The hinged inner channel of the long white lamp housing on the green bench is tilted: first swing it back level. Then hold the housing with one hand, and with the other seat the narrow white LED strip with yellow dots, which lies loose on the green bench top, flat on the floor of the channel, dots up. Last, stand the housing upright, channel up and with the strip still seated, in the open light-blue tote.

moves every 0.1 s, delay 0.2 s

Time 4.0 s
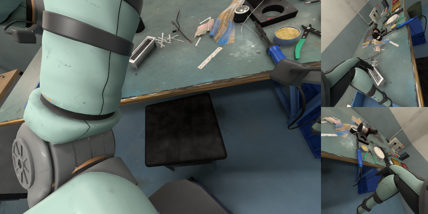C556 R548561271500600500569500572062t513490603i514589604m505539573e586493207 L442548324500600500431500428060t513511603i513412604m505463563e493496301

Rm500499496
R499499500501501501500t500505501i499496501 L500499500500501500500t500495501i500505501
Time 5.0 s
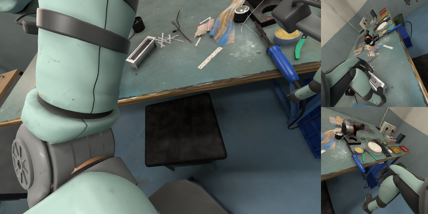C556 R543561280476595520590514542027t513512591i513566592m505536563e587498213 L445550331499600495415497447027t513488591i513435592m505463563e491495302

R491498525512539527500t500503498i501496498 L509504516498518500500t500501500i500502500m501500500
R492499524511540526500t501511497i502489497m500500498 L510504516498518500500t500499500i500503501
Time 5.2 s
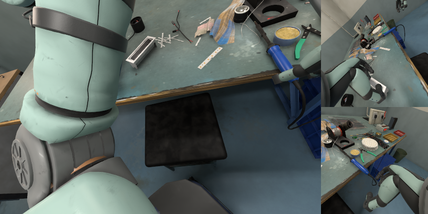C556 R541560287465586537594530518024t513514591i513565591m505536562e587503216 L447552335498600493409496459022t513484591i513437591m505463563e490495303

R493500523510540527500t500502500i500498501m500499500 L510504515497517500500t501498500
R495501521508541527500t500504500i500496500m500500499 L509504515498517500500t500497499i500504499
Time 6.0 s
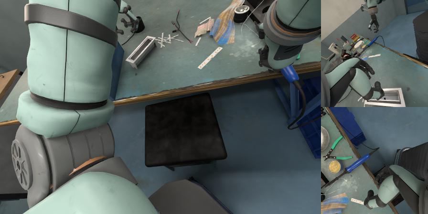C556 R536561308496551586510586450019t514518590i514561592m505537562e584525232 L455557350492599485401494513015t514480590i514441591m505463562e482495309

R492507511499543528500 L509504515497518500500
R489507510498542528500 L509505514497517500500
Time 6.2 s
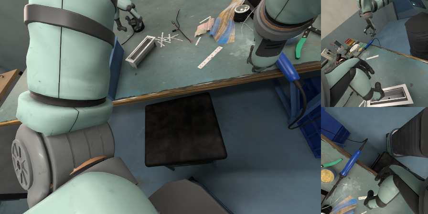C556 R534563311513552585475584452019t514517590i514561592m505537562e581532235 L457558353490598485404494527016t514480590i514440591m505463562e479496311

R487507510496542528500 L509504514498516499500
R486508510494542528500e484518509 L508506512498514499500
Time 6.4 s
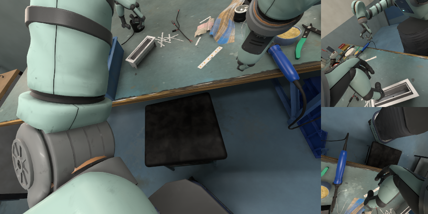C556 R533565314528558576444575464019t514517590i514561592m505537562e578538237 L459560357488598483409495540016t514480590i514440591m505463562e476498313

R484509510493542529500e488506507 L505511509499511500500
R482509511493542529500e487507506 L504515506499508500500
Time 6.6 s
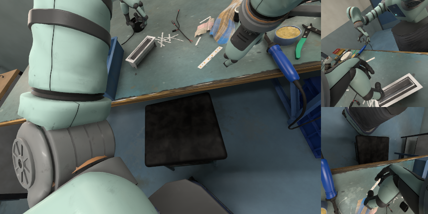C556 R530567316537568563420558484019t514517590i514561592m505537562e575543240 L461561360486598483414497551016t514480590i514440591m505463562e473500316

R479509512492542529500e484511507 L502518502
R477510514490540529500e480515508 L500519499500501500500
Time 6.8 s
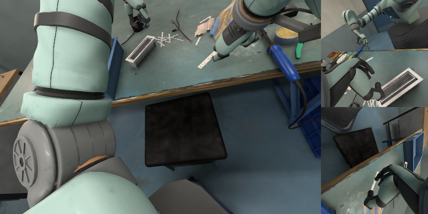C556 R526570318539580545408539509019t514517590i514561592m505537562e572544241 L462564362485597483418497558016t514480590i514440591m505463562e471503318

R477512515490537528500e479517508 L500516498
R479512515491532524500e481513506 L501510499501500500500
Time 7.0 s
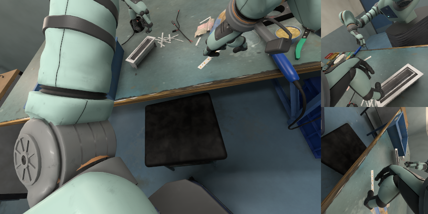C556 R521573320531591527409520537019t514517590i514561592m505537562e568546243 L462569363484597482420498560016t514480590i514440591m505463562e471507320

R481510513493526520500e482511505
R484510511495519515500e483509504
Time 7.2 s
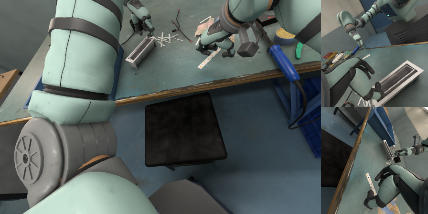C556 R516576323517598512420507559019t514517590i514561592m505537562e564549244 L462573363484597483420498560016t514480590i514440591m505463562e472509320

R488510508497511510500e487505503
R491508506499506505500e490501503
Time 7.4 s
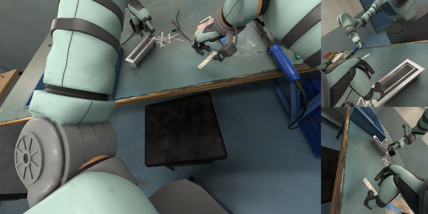C556 R511579326505600504431501572019t514517590i514561592m505537562e560552245 L462573363484597483420498560016t514480590i514440591m505463562e473510320

R495506504e492499503
R496504502e494498502 L500498498
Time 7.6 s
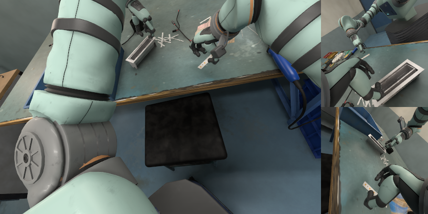C556 R509582328499600501436498577019t514517590i514561592m505537562e557553246 L462573363484597483420498560016t514480590i514440591m505463562e473510321

R498502500500500500500e495498502
R499500499e497498501
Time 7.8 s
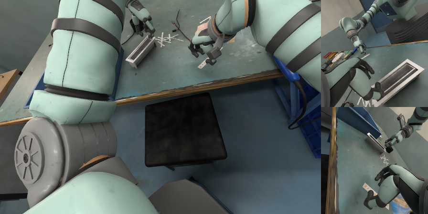C556 R508583329499600501437498578019t514517590i514561592m505537562e556552246 L462573363484597483420498560016t514480590i514440591m505463562e473510321

hold
hold
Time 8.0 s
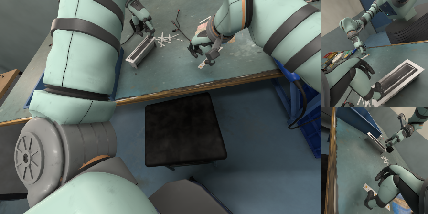C556 R507584330498600501437498578019t514517590i514561592m505537562e555552247 L462573363484597483420498560016t514480590i514440591m505463562e473510321

hold
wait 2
R500497497 L500497497
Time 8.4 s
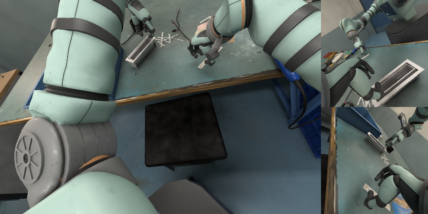C556 R507584330499600501437498578019t514517590i514561592m505537562e555551247 L462573363484597483420498560016t514480590i514440591m505463562e473510321

R500496496 L500496497
hold
hold
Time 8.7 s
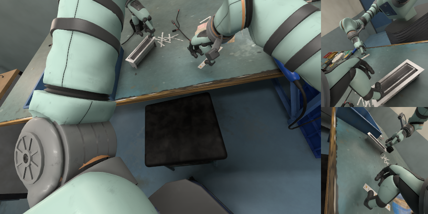C556 R507584330499600501437498578019t514517590i514561592m505537562e555551247 L462573363484597483420498560016t514480590i514440591m505463562e473510320

L500498498
hold
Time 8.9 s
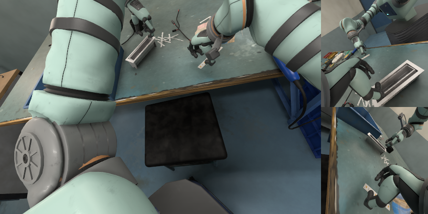C556 R507583329499600501437498578019t514517590i514561592m505537562e556551247 L462573363484597483420497560016t514480590i514440591m505463562e473509320

R500502499 L500499498
R500508500e497501500 L500501498
R500511500e497500500 L501502499
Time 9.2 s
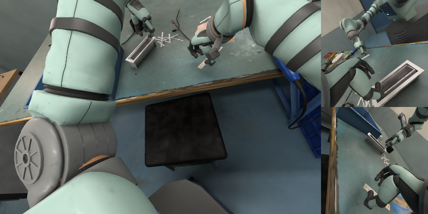C556 R507584329499600501437498578019t514517590i514561592m505537562e556551247 L462573363484597483420498560016t514480590i514440591m505463562e473509320

R500509500e497501500 L501503500
R500507499e498502501 L500503499
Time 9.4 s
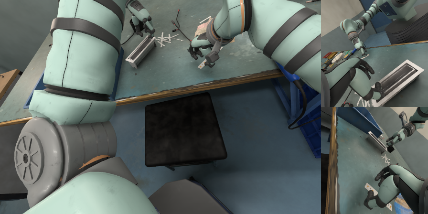C556 R507586330499600501437498578019t514517590i514561592m505537562e555551247 L462574363484597483420498560016t514480590i514440591m505463562e473510320

R500506499e498502500 L500502499
R500503498e498501500
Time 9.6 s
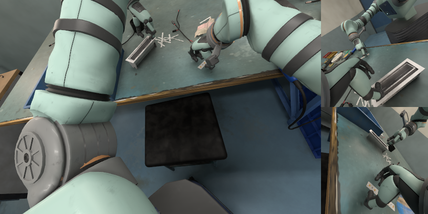C556 R507589330498600501437498578019t514517590i514561592m505537562e555551247 L462575363484597483420498560016t514480590i514440591m505463562e474511321

R500500498e498500500
Re498501500
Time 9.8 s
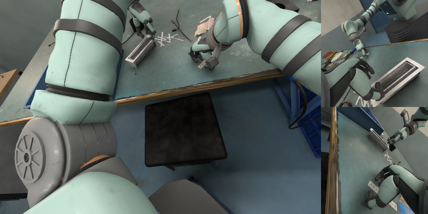C556 R507590330498600501437498578019t514517590i514561591m505537562e555552247 L462575363484597483420498560016t514480590i514440591m505463562e474511321

Ri500501500
hold
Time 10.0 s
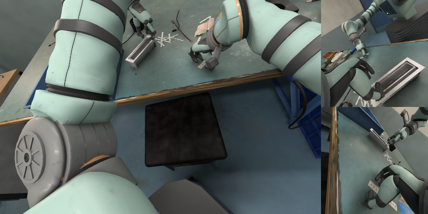C556 R507590330498600502437498578019t514517590i514561591m505537562e556551247 L462575363484597483420497560016t514480590i514440591m505463562e474511321

L500502498
L500507499
L500509499
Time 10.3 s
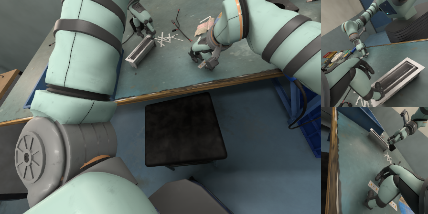C556 R507590330498600502437498578019t514517590i514561591m505537562e556551247 L462575363484597483420498560016t514480590i514440591m505463562e474511321

Rt500499501 L500507499
L500505498
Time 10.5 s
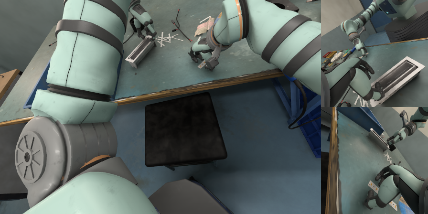C556 R507590330499600501437498578019t514517590i514561591m505537562e555551247 L462577363484597483420498560016t514480590i514440591m505463562e474513322

L500504498
L500503499
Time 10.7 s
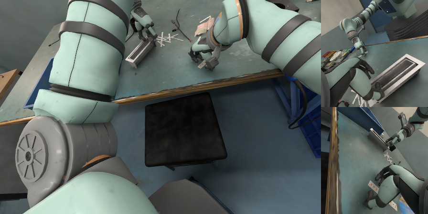C556 R507590330499600501437498578019t514517590i514561591m505537562e555551247 L462579363484597483420498560016t514480590i514440591m505463562e474514322

Ri499501501
hold
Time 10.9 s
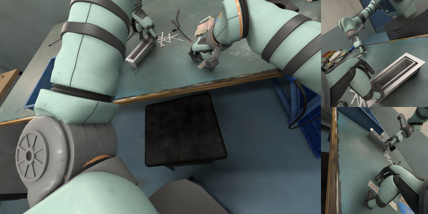C556 R507590330499600501437498578019t514517590i514562591m505537562e555551247 L462580363484597483420497560017t514481590i514440591m505463562e475515322

hold
Ri500500501 L499490499500500499500t499501501
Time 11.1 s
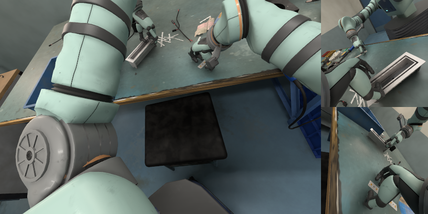C556 R507590330499600501437498578019t513517590i514562591m505537562e555551247 L462581364484597483420497560016t514481590i514440591m505463562e475515322

L498481501499500498500
L494477504498499496500
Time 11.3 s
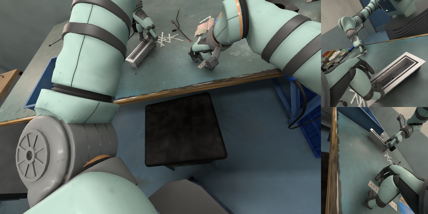C556 R507590330498600501437498578019t513517590i514562591m505537562e555551247 L462580364484597483420497560017t514481590i514440591m505463562e475515322

L492478507497498495500
L494487504
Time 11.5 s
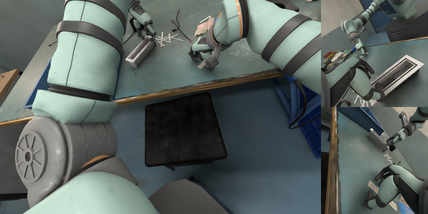C556 R507590330498600501437498578019t514517591i514562592m505537562e555551247 L462576364486597482420499560017t514481591i514440591m505463562e473513322

L498495500
Ri500501500
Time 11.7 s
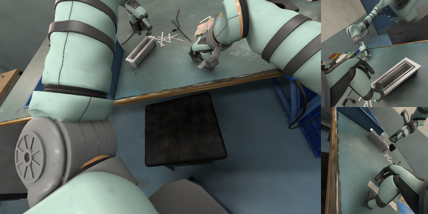C556 R507590330499600502437498578019t514517591i514561592m505537562e556551247 L460572366490597480419504558017t513481591i514440591m505463562e467512323

hold
hold
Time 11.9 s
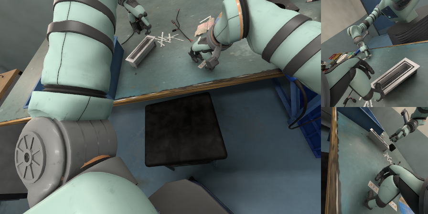C556 R507590330498600502437498578019t514517591i514561592m505537562e556551247 L460572366490597480419504558017t513481591i514440591m505463562e466512323

Lt501501503i500497505m500500504
Lt501509510i500488512m500496519
Lt500520513i501478512m499478536
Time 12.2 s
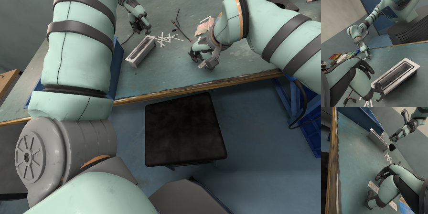C556 R507590330499600501437498578019t514517591i514562591m505537562e555551247 L460572366490597480419504558018t514482592i514439593m505463563e466512323

Lt500524509i503479507m498457537
Lt500519503i504484501m498458522
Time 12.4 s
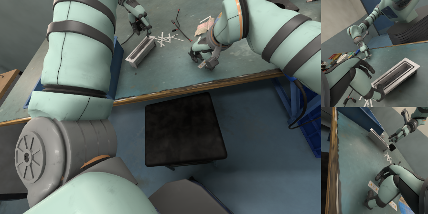C556 R507590330499600501437498578019t514517591i514562591m505537562e555551247 L460572366490597480419504558027t514487598i514431601m506462575e466512323

Lt499510499m501467506
Lt499505499m501483500
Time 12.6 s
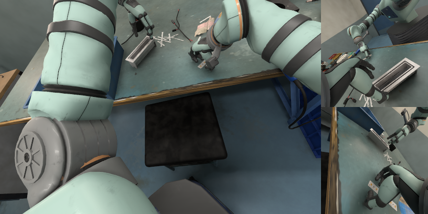C556 R507590330499600501437498578019t514517591i514562591m505537562e555551247 L460572366490597480419504558066t514503604i515416605m503434604e466512323

hold
hold
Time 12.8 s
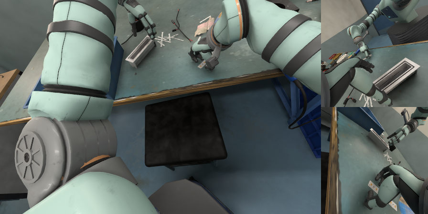C556 R507590330499600501437498578019t514517591i514562591m505537562e555551247 L460572366490597480419504558081t514509604i517411604m503415606e466512323

L500504498t500495501i500503501m500503500
L500509498t500495501i500505501m500505500
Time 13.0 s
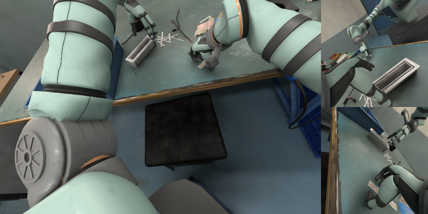C556 R507590330499600501437498578019t514517591i514562591m505537562e555551247 L460572366490597480419504558081t513511603i518411604m504411605e466512323

Rt501499500 L500509498t500494501
Ri499501500 L500508498t499494500i500506500m500505500
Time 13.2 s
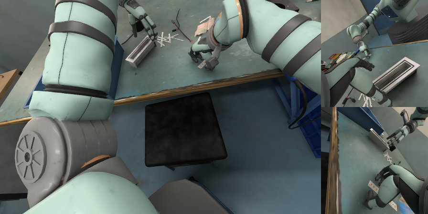C556 R507590330499600501437498578019t514517591i514562591m505537562e555551247 L460573366490597480419504558081t513508604i518412605m504412605e466513323

Ri499501501 L500507498i500505500m500505500
L500507498t500495500i500505500m500505500
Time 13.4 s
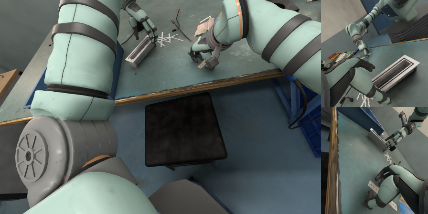C556 R507590330499600501437498578020t514517590i514562591m505537562e555551247 L460576366490597480419504558077t513505604i518416605m504415605e467514324

L500507498t500495500i500505500m500505500
L500506499t500494500i500505500m500505500
